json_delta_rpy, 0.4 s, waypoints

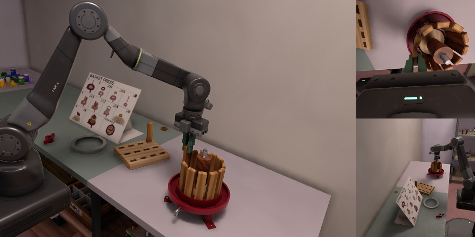R 456 -398 209, 0 0 -100, -1 -100 0, 11. Base. Camera -235 -815 643, 76 52 -38, 60 -79 11

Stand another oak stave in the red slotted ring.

{"arm": {"position": {"x": 0.0, "y": 0.0, "z": -20.0}, "rotation": {"roll": -0.1, "pitch": 0.1, "yaw": -0.8}, "grip": 0.00}, "base": {"forward": 0.0, "left": -0.1, "turn_left": 0.0}}
